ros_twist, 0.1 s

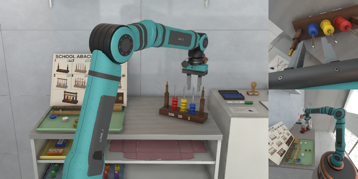R 731 -304 159, 0 0 -100, 26 96 0, 38. Camera -659 -412 599, 91 27 -31, 28 -96 0

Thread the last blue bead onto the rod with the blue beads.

twist: {linear: {x: -0.002, y: 0.034, z: 0.194}, angular: {x: 0.00, y: 0.00, z: 0.00}}
gripper: {position: 0.038}
